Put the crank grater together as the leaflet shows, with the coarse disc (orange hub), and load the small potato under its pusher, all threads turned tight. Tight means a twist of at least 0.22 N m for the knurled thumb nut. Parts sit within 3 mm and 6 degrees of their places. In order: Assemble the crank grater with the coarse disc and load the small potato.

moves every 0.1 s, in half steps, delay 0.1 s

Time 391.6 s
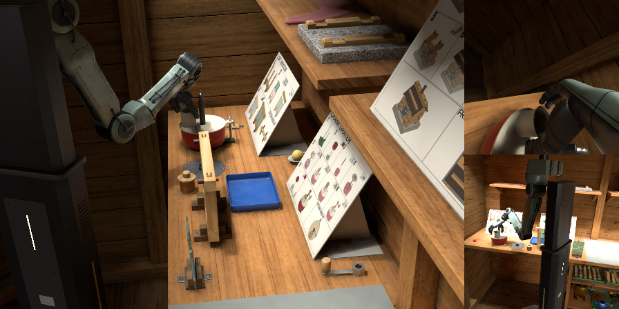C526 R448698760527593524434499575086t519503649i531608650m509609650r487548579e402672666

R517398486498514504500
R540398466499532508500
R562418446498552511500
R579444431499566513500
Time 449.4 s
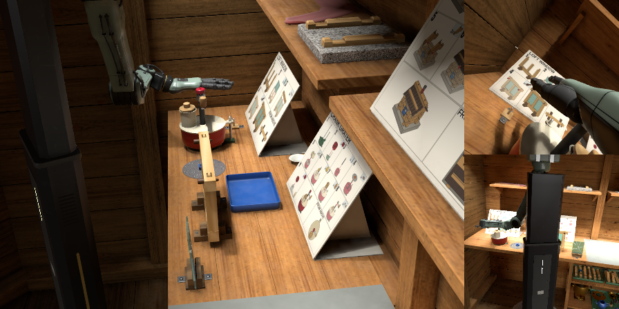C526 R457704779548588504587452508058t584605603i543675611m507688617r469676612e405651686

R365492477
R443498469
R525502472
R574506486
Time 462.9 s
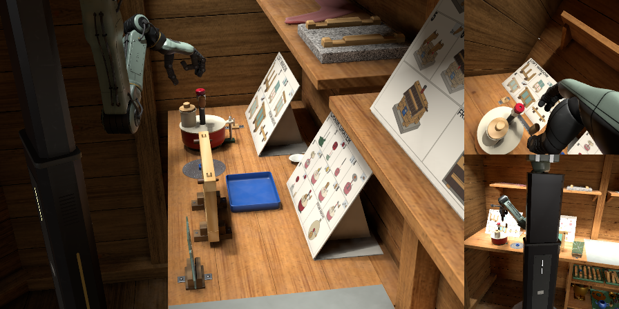C526 R452660743518598509588480544069t519512648i531600650m508600650r486548579e409660651

R498498501
R500502503500498500500
hold
hold
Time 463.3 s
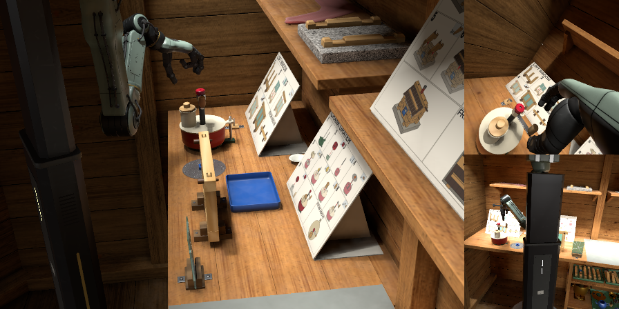C526 R451659742518598511585479549070t519512649i531601650m508601650r486548580e409661648

hold
hold
hold
hold
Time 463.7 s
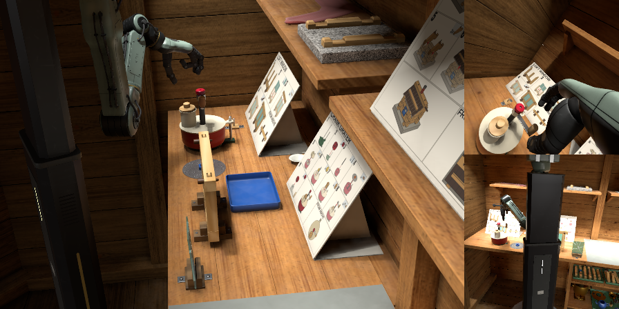C526 R451659742518598511585479549070t519512649i531601650m508601650r486548580e409661648

hold
hold
hold
hold
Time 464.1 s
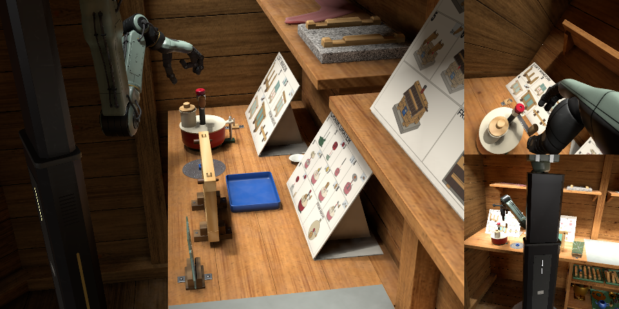C526 R451659742518598511585479549070t519512649i531601650m508601650r486548580e409661648

hold
hold
hold
hold
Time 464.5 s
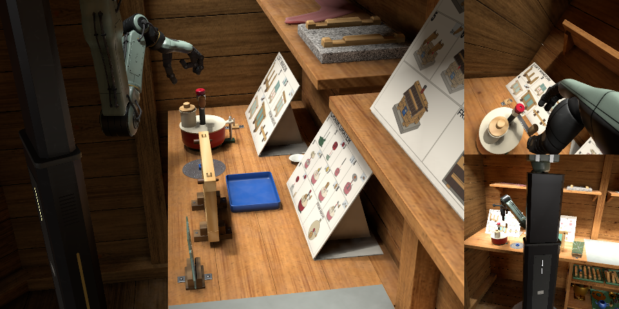C526 R451659742518598511585479549070t519512649i531601650m508601650r486548580e409661648

hold
hold
hold
hold
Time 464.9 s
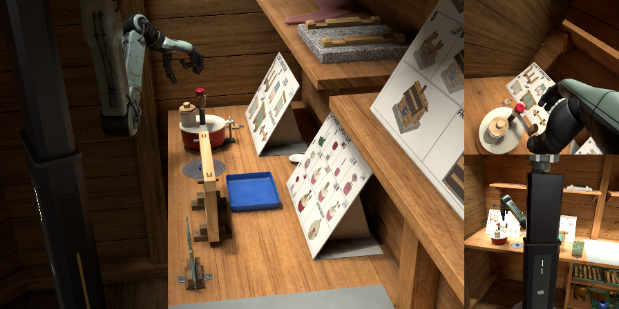C526 R451659742518598511585479549070t519512649i531601650m508601650r486548580e409661648

done
